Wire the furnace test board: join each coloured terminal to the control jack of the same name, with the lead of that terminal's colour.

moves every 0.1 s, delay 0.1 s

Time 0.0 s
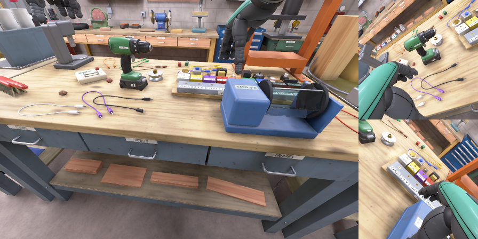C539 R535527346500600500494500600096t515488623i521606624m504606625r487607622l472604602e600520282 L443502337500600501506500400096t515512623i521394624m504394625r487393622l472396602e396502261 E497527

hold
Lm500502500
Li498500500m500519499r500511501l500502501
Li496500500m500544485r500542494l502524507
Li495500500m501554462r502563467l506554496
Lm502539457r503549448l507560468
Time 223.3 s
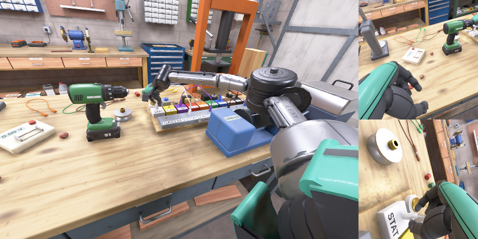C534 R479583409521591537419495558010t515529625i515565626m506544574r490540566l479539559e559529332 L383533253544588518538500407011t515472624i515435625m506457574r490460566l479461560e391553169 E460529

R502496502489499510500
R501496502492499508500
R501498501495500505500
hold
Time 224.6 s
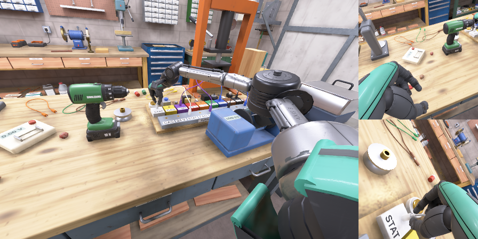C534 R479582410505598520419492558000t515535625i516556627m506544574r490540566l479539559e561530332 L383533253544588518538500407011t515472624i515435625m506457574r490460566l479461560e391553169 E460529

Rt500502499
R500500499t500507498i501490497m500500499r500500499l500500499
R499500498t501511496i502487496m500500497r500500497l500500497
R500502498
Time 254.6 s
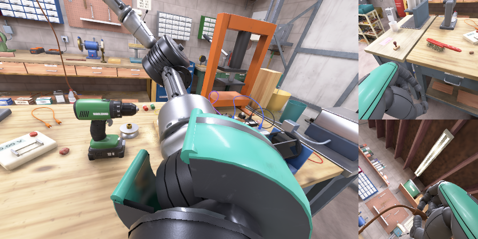C530 R401453390466532588456411515002t517534606i518558608m506544566r490542559l478540553e495513347 L394534171522588542588500453011t515472624i515435625m506457574r490460566l479461560e455554112 E420529

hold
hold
R495499494500497501500
R489499487500493501500e501499500
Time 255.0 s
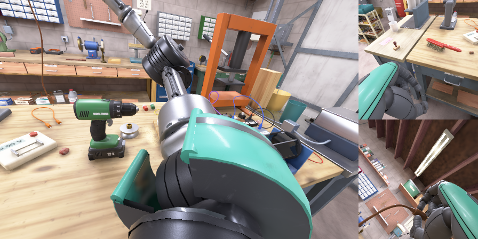C530 R400453390465532588456411515002t517534606i518558608m506544566r490542559l478540553e494513347 L394534171522588542588500453011t515472624i515435625m506457574r490460566l479461560e455554112 E420529

R484498481500490502500e500497499
R481498476500488502500
R477499468501485502500
R477499461501484503500
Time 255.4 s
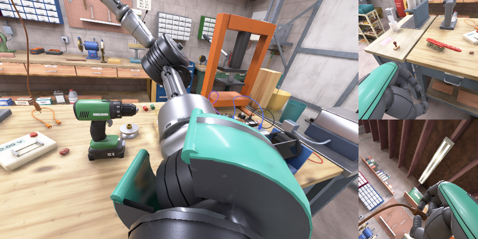C530 R392453381451531582457410508002t517534606i518558608m506544566r490542559l478540553e493513347 L394535171522588542588500453011t515472624i515435625m506457574r490460566l479461560e455555112 E421529

R485502455500486503500
R496504449500489502500e504502502
R509507448e507499502
R518509449500498500500t500502500i501496498
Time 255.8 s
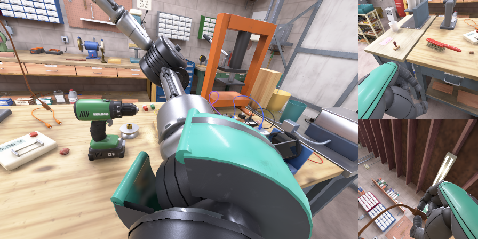C530 R387454360436528571459409499002t517534606i518558608m506544566r490542559l478540553e495514347 L394535171522588542588500453011t515472624i515435625m506457574r490460566l479461560e455555112 E420529

R521510450499499499500t500502499
R522513451499500497500t500503498i501495497m500501498r499501499l500501499
R524518455500500493500t500504498r499501498l500501498
R526522459500500489500t500505498i501495497m500501498
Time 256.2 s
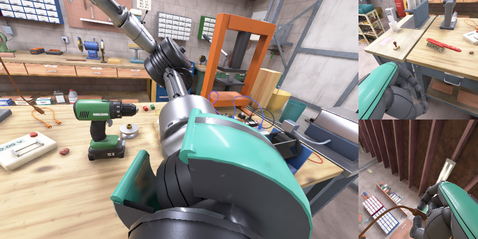C530 R396460338436530571457410499002t517534606i519558607m506545565r490542558l478541553e496514348 L394535171522588542588500453011t515472624i515435625m506457574r490460566l479461560e455555112 E421529

R526526467500500485500i501494497m500500498r500501498e506494499
R524528473500499482500e508493499
R517527481500496481500
R509525486500493481500
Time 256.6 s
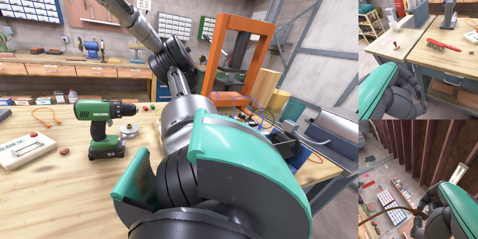C530 R407472325443543570438421497002t516534606i519557607m506545563r490543556l478541551e499512348 L394534171522588542588500453011t515472624i515435625m506457574r490460566l479461560e455555112 E420529

R503523490501490483500
R500521492502489484500
R497519494502488485500
R495518495502487485500
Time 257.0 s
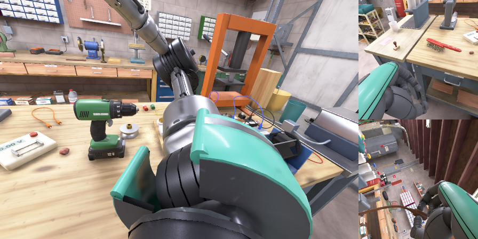C530 R408482320445555563422440485002t516534606i519557607m506545563r490543556l478541551e501514349 L394534171522588542588500453011t515472624i515435625m506457574r490460566l479461560e455555112 E420529

R493518496503487486500
R492517496504487487500
R491517496505487487500t501504498i501496498
R491517497505486488500t501502499i500498499
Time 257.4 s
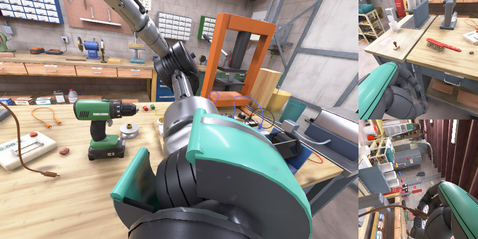C530 R405490318446562557416456469002t516534606i519557607m506545563r490543556l478541551e502516350 L394534171522588542588500453011t515472624i515435625m506457574r490460566l479461560e455555112 E420529

R492517497505486488500m500500502r500499501l501500501
R493518497506486488500m500500503r500499502
R494519496506486489500t500501499l501499502
R495521496506485490500r500500502
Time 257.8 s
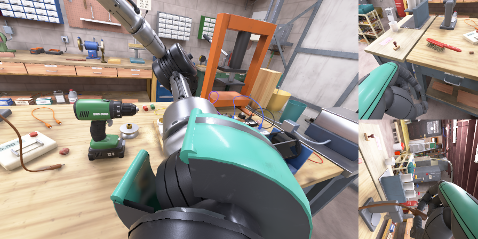C530 R401499316447568551419477446003t517534606i518558607m506545565r490542558l478541552e500517350 L394534171522588542588500453011t515472624i515435625m506457574r490460566l479461560e455555112 E420529

R497523496506485490500m500499501e502502501
R500525496505485490500
R505528496503484490500
R509532496501483490500
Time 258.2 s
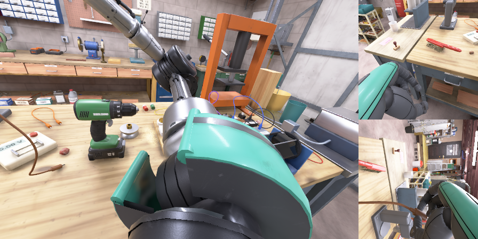C530 R401509314447572544431494427002t517534606i518558607m507544566r490542559l479541553e501520351 L394534171522588542588500453011t515472624i515435625m506457574r490460566l479461560e455555112 E420529

R516536496499483491500
R521538497497484491500t501502499i501496499
R521535497496486492500t501503498i501496498m500501499r500500499l500500499
R519530497496489493500t500504498i501495497m500501498r500500498l500501498
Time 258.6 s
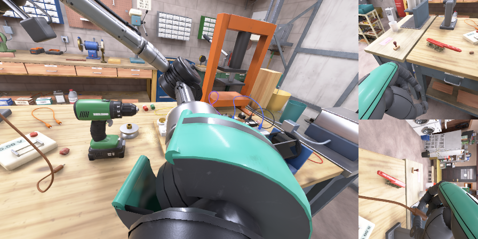C530 R408525312448580530451500413002t517534606i519558608m507544566r490542559l479541553e508527353 L394534171522588542588500453011t515472624i515435625m506457574r490460566l479461560e455555112 E420529

R514523497497492494500m500501498r500501497
R509515498498494495500t500505498i501494497m500500498
R504507499t501504498i501495498
Rt500502499i500497499
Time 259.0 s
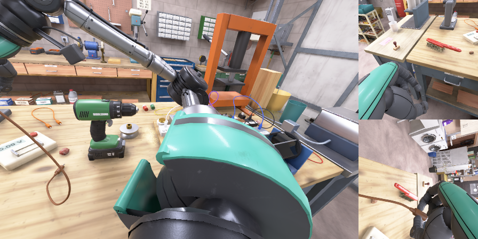C530 R413534311451584521461500408002t517534606i519558607m507545564r490543557l478541552e511530354 L394534171522588542588500453011t515472624i515435625m506457574r490460566l479461560e455555112 E421529

Rt500501499i500498499m500500501r500499501l500500501
Rm500500502r500499502
Rm500500503l501499502
hold
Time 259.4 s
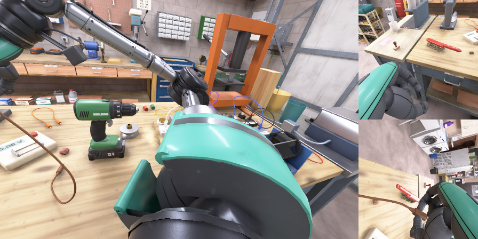C530 R413535311451585521461500408002t517534606i518558608m507544565r490542558l478541552e511530354 L394534171522588542588500453011t515472624i515435625m506457574r490460566l479461560e455555112 E420529

hold
hold
hold
hold
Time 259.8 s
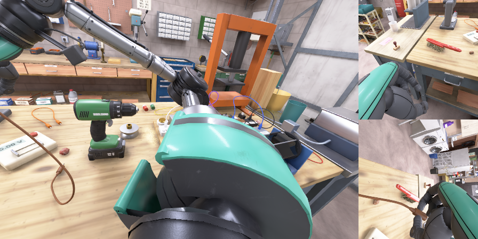C530 R413534311451585521461500408002t517534606i518558608m507544566r490542559l479540553e511530354 L394534171522588542588500453011t515472624i515435625m506457574r490460566l479461560e455555112 E420529

R504504500499497499500
R508509500499494498500
R512514500499492496500
R514518500498489495500
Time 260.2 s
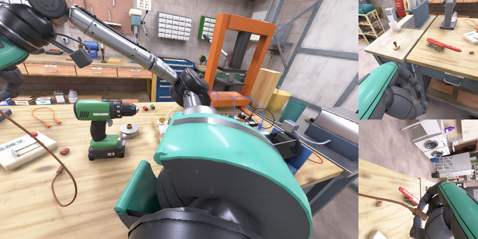C530 R416538310452587516468500405002t517534606i518558608m507544566r490542559l479540553e514532354 L394534171522588542588500453011t515472624i515435625m506457574r490460566l479461560e455555112 E420529

R517521500498487493500
R519524500498485492500
R521526500499484492500t500501500i501496498r500500501
R522528500499484492500t500502500
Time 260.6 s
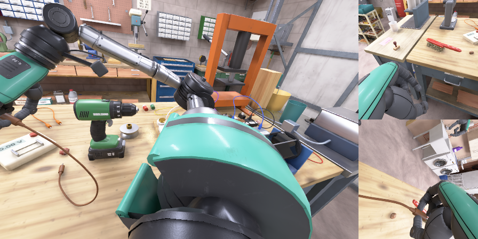C530 R425549310459591504490500401003t517534606i518558608m507544566r490542559l479540553e517534354 L394534171522588542588500453011t515472624i515435625m506457574r490460566l479461560e455555112 E420529

R522528499500483491500t500503499i501495497m500500499r500500499l500501499
R522528499500483491500t500504498m500500498r500501498
R521528499501483491500i501495497m500500497r500501498l500501498
R522528499502483491500i501496498r499501498
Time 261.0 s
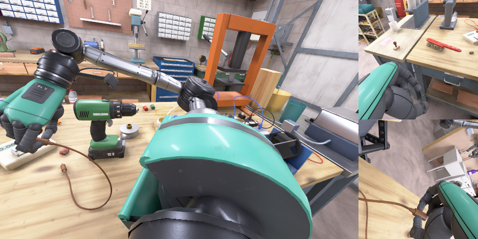C530 R435561309471596496515500401002t517534606i519558607m507545564r490543558l478541552e519536354 L394534171522588542588500453011t515472624i515435625m506457574r490460566l479461560e455555112 E420529

R522528498502483491500i501495498
R521528498502483492500t501505498i501495497
R521528498503483492500t501504498r500500499
R522528498504483492500t501505498m500501499
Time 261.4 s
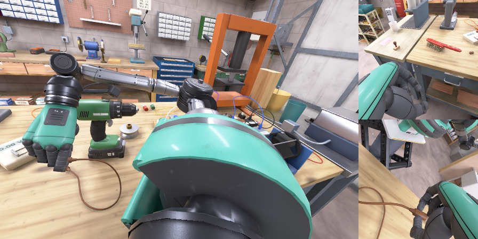C530 R445574308484599493540500408002t517534606i519558607m507544563r490543556l478542551e517537354 L394534171522588542588500453011t515472624i515435625m506457574r490460566l479461560e455555112 E420529

R522528498504483492500t500504498i500496498
R522528498504484493500
R522530497505484493500t500503499i500497499
R523531497505485494500t501501500i501498499m500499502r500500501
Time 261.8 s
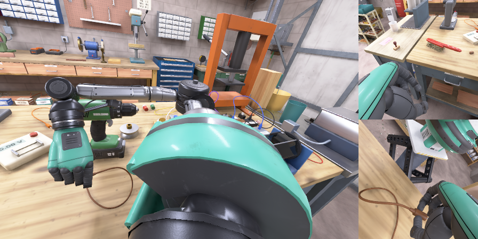C530 R455587308497600497561500421003t517534606i518558607m507545562r490543556l478542551e515538354 L394534171522588542588500453011t515472624i515435625m506457574r490460566l479461560e455555112 E420529

R521532498504489496500t501502499i501497498r500499502l500499501
R519532499502494497500i501496498
R516528499t500504498r500500499
R512523499i500495498m500500499l501501499
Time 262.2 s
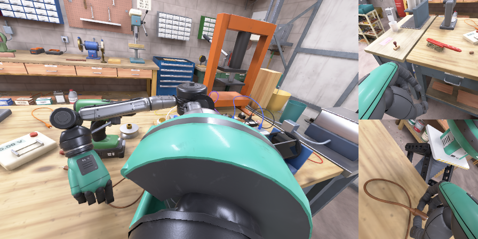C530 R463600307501600501570499428002t517534606i519558607m507544564r490542557l478541552e517540354 L394534171522588542588500453011t515472624i515435625m506457574r490460566l479461560e455555112 E420529

R507518499t501505497i501495497
R504513499t501503499i501497499
R501507500t500501500i500499500l500500501
Rt500499501i500501501m500500501r500500501l500499501
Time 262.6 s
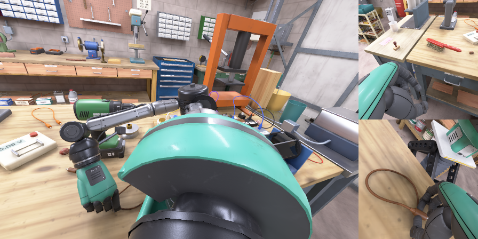C530 R465605307501600501570500428002t517534606i519558607m507544563r490543556l478542551e518541354 L394534171522588542588500453011t515472624i515435625m506457574r490460566l479461560e455555112 E420529

Rt500498501i500502501
Rt500497501i500503501
Rt499496502i499504501
Rt499494501i499506501
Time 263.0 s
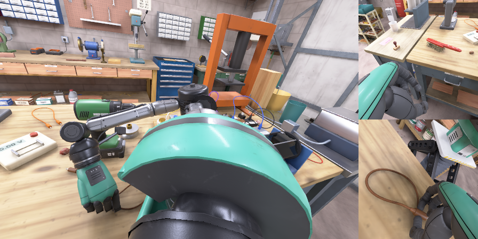C530 R465605307501600501570500428003t517533605i519558606m507544564r490542557l478541552e518541354 L394535171522588542588500453011t515472624i515435625m506457574r490460566l479461560e455555112 E420529

Rt499493502i499507502
Rt500492502i499508503
Rt500492503i499508504
Rt500492503i499509504
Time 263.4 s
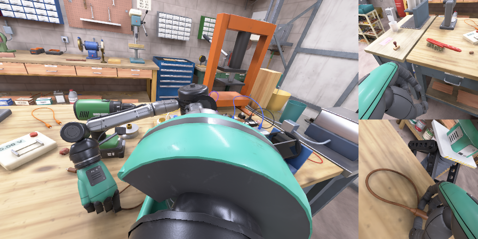C530 R465606307501600501570500428006t517531604i519559605m507544564r490542557l478541552e518541354 L394535171522588542588500453011t515472624i515435625m506457574r490460566l479461560e455555112 E420529

Ri498511504m500500502r500499501l500499501
R500500500i497512505m500499505r500498504l500499504
R500493500500500500500t501495502i499503503m500499509r500498508l501499507
R500484500t501501500i500497500m500500505r500499505l501500504
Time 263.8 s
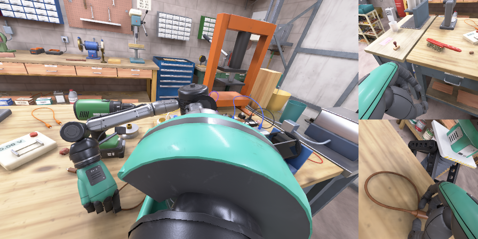C530 R465605307501600501570500428014t517526606i518565607m507544568r490541560l478540555e518541354 L394534171522588542588500453011t515472624i515435625m506457574r490460566l479461560e455555112 E421529

R500475500t501506498i502491497m500501498r500501499l501501499
R500472500m500500497r500500497
R500475500t500500501i499504501m500499503r500500502l500500502
R500481500m500500505r500499503l500500502
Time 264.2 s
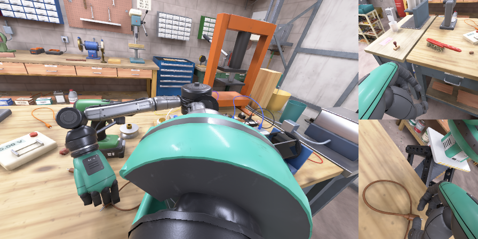C530 R465594307501600501570500428006t518530605i519560606m507543570r490540562l479540556e520539354 L394534171522588542588500453011t515472624i515435625m506457574r490460566l479461560e455555112 E421529

R500489500r500500502l500500502
Rr500500502l500499501
hold
hold
R499495500501504499500l501500501
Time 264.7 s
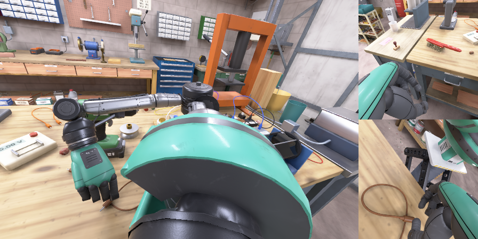C530 R465591307501600501570500428011t518529606i518565607m507544574r490540566l478539559e520539354 L394534171522588542588500453011t515472624i515435625m506457574r490460566l479461560e455555112 E420529

R497490500501509499500
R496485501502513498500
R495482501502516497500
R494480501502518497500
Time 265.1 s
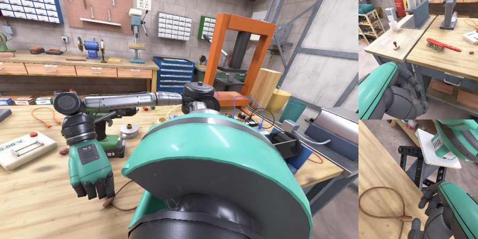C530 R464586307504600503559500419011t518529606i518565607m507544574r490540566l479539560e521538354 L394534171522588542588500453011t515472624i515435625m506457574r490460566l479461560e455555112 E420529

R492480502502519497500
R492481502502519496500
R491481502501519496500
R491481503501518496500
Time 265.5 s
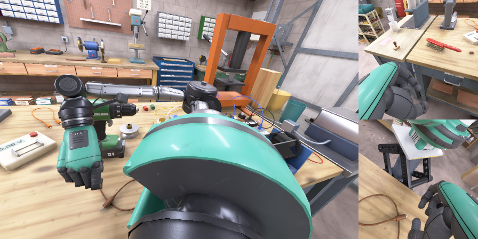C530 R461578308510599504533500406011t518529606i518565607m507544574r490540566l479539560e522538354 L394534171522588542588500453011t515472624i515435625m506457574r490460566l479461560e455555112 E421529

R490481503501518496500
R490482503501518496500
R489483503500519496500
R489483503500519496500
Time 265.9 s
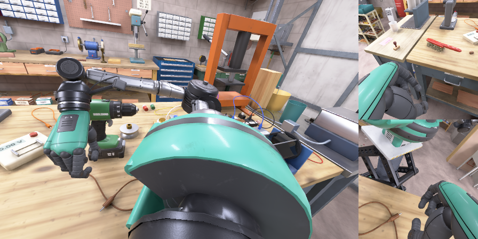C530 R457570309517599501506500400011t518529606i518565607m507544574r490540566l479539560e522537354 L394534171522588542588500453011t515472624i515435625m506457574r490460566l479461560e455555112 E420529

R488483504500518496500
R487484504499518496500
R487484504499519497500
R487484504499519497500
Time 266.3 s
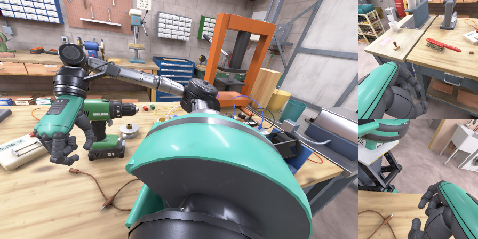C530 R452563310522597496482500402011t518529606i518565607m507544574r490540566l479539560e521537354 L394534171522588542588500453011t515472624i515435625m506457574r490460566l479461560e455555112 E421529

R486484505499518496500
R486485505498518496500
R485485505498519497500
R485485505498519497500
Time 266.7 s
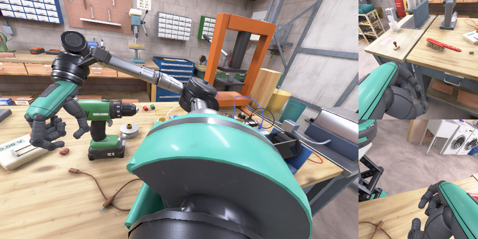C530 R446557312525596487455500411011t518529606i518565607m507544574r490540566l479539560e520536354 L394534171522588542588500453011t515472624i515435625m506457574r490460566l479461560e455555112 E421529

R485486505498518497500
R485486505498518497500
R485485505497518497500
R485486505497519498500
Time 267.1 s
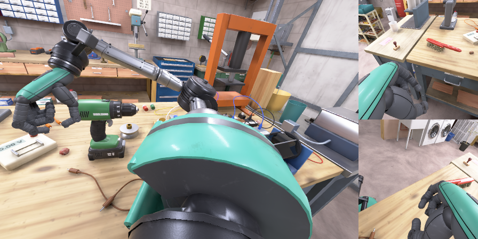C530 R439549314525594476430500429011t518529606i518565607m507544574r490540566l479539560e519536354 L394534171522588542588500453011t515472624i515435625m506457574r490460566l479461560e455555112 E420529

R485486505497519498500
R486485505497518498500
R486485505497518498500
R486486505496519498500
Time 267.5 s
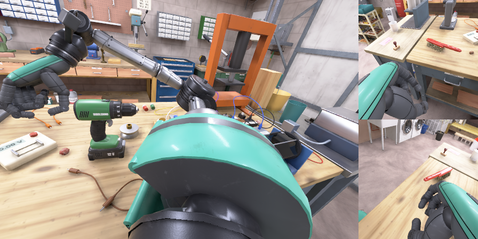C530 R432543316520592465413500451011t518529606i518565607m507544574r490540566l479539560e518535354 L394534171522588542588500453011t515472624i515435625m506457574r490460566l479461560e455555112 E421529

R486486505496519499500
R486486505497518499500
R487487505497517499500
R490489504497513500500
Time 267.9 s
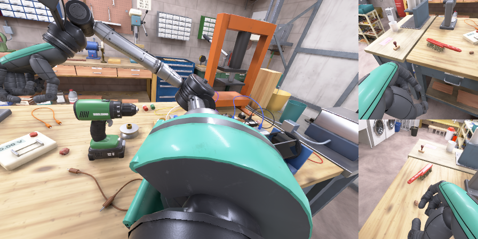C530 R425537317511589456403500477011t518529606i518565607m507544574r490540566l479539560e517534354 L394534171522588542588500453011t515472624i515435625m506457574r490460566l479461560e455555112 E421529

R493492502498509500500
R497496501499505500500
hold
hold
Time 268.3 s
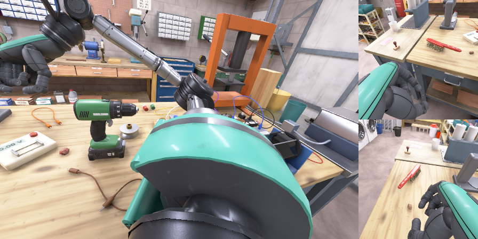C530 R423534318506588452401500489011t518529606i518565607m507544574r490540566l479539560e517534354 L394534171522588542588500453011t515472624i515435625m506457574r490460566l479461560e455555112 E420529

R500500500i500501501
Rt500497505i499505507
Rt500489513i497516515
Rt500475517i497530515
Rt499467511i499533507
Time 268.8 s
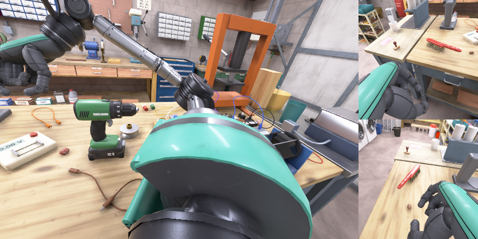C530 R423534318505588452401500488025t518521616i515578620m507544574r490540566l479539560e517534354 L394534171522588542588500453011t515472624i515435625m506457574r490460566l479461560e455555112 E420529

Rt500476505i501521501
Rt499485499
Rt498495499i500502500
Rt498496499
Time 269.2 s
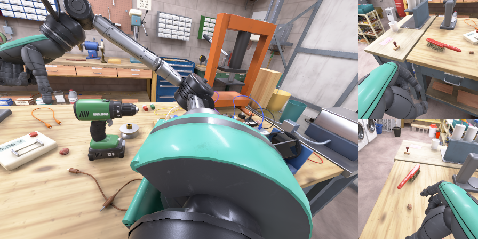C530 R423534318506588452401500488069t517490624i515604624m507544574r490540566l479539560e517534354 L394534171522588542588500453011t515472624i515435625m506457574r490460566l479461560e455555112 E420529

hold
hold
B498499494
B495497483
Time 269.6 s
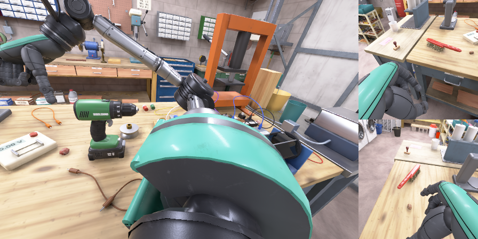C530 R423534318506588452401500488072t515488623i515606623m507544574r490540566l479539560e517534354 L394534171522588542588500453011t515472624i515435625m506457574r490460566l479461560e455555112 E421529

B492495470
B489493458
B486491448
B483490440
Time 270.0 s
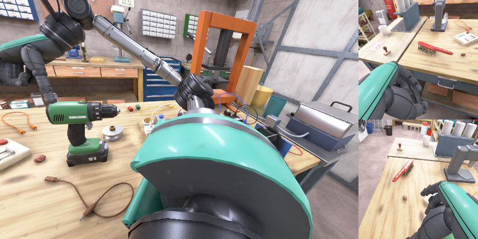C530 R423534318506588452401500488072t515488623i515606623m507544574r490540566l479539560e517534354 L394535171522588542588500453011t515472624i515435625m506457574r490460566l479461560e455555112 E421529

B481489433
B480489427
B479489423
B479488423
